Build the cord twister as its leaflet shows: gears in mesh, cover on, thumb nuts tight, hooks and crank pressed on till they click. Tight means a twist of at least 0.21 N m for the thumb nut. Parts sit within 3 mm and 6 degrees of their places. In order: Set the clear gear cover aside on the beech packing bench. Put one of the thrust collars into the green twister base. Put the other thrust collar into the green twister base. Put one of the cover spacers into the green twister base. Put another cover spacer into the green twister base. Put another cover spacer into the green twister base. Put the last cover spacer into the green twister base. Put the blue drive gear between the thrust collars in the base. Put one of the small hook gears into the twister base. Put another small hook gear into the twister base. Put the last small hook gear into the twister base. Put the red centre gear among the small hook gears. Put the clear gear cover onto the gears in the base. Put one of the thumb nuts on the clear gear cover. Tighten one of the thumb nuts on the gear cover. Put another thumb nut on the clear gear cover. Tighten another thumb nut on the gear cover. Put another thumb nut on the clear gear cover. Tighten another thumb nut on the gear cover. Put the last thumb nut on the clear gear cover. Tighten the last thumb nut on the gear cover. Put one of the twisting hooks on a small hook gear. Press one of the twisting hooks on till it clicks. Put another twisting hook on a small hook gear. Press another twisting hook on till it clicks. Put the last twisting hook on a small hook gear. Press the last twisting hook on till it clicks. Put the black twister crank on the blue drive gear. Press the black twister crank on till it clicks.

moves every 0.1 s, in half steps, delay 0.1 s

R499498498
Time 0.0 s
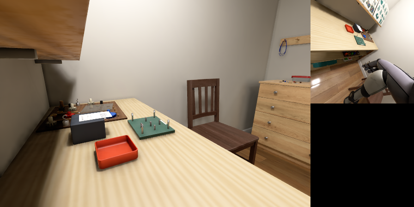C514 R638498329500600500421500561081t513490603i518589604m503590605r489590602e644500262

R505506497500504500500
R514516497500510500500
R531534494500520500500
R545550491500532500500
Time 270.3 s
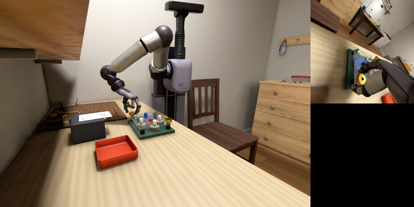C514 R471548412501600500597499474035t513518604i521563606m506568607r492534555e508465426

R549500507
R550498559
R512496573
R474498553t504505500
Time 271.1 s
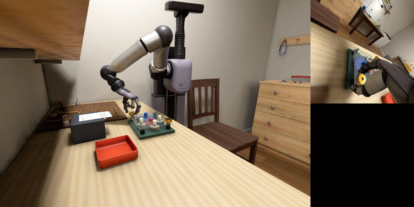C514 R471548412501600500597499474036t513517605i521563606m506568607r492534555e508465426

R549500507i498493499
R550498559i499498500
R514496572
R474496553
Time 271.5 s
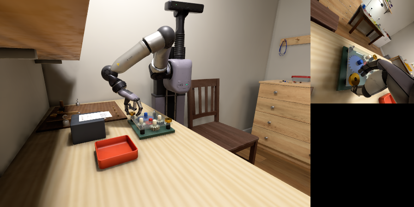C514 R476548409500600500596500473036t509512605i520561605m505562606r492534555e513465427

R451498493t503506500
R452500444t500502500
R483502452
R513502486
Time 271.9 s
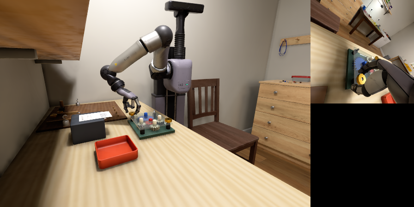C514 R471548412501600500597499474036t513518605i520563606m506568607r492534555e508465426

R523502508i499493499m499495499
R520502512i499493499m500499500
Ri500495499
Ri500499500
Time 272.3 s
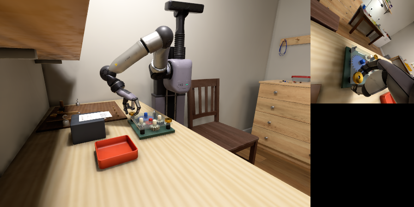C514 R473548410500600500596500473031t513517605i520561605m505561605r492534555e510465426

Ri500502501
hold
Ri500501500
hold
Rt500501500i500498500m500499500
R502498499i500498500
Rt500505500i500495500m500494500
Rt500505500i500494500
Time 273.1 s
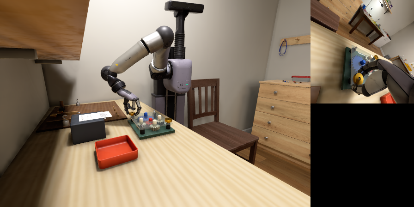C514 R473549410500600500596500473030t513518605i520560606m505560606r492534555e510465426

Rt500501500i500494500m500494500
Rt500506498i500497499m500497498
Rt501518495i499493497m500493496r500500498
Rt503528491i498488496m499488495
R501498502500516500500t503529489i498487496m499487495r500500497
